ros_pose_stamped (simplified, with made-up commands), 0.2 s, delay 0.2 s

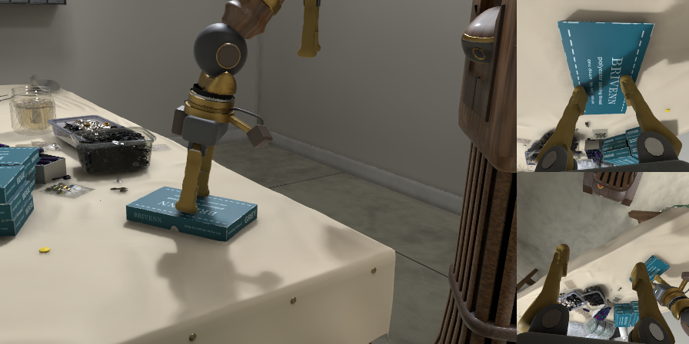R 430 0 236, 0 0 -100, 0 100 0, 100. L 567 263 40, 18 0 -98, -1 100 0, 55. Camera 360 976 310, 15 -94 -30, -99 -17 3
right_pose: {position: {x: 0.4298, y: 0.0002, z: 0.2362}, orientation: {x: 0.000, y: -1.000, z: 0.001, w: 0.002}}
right_gripper: {position: 0.1000}
left_pose: {position: {x: 0.5674, y: 0.2634, z: 0.0402}, orientation: {x: -0.007, y: 0.996, z: 0.002, w: 0.090}}
left_gripper: {position: 0.0552}

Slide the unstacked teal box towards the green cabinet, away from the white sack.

right_pose: {position: {x: 0.4299, y: 0.0008, z: 0.2361}, orientation: {x: 0.000, y: -1.000, z: 0.000, w: 0.001}}
left_pose: {position: {x: 0.4684, y: 0.2599, z: 0.0377}, orientation: {x: -0.007, y: 0.996, z: 0.001, w: 0.086}}
